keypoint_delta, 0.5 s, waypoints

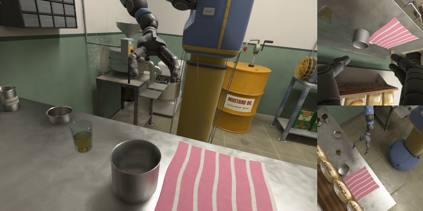R 1 155 576, 15 56 -81, 98 4 21, 113, tips 0 -68 177, 15 67 178, -15 67 178. Camera 1288, 4 43 90, 100 -9 0

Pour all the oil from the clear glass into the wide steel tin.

R437597507425468526438468434t500500500i500501500m500501500
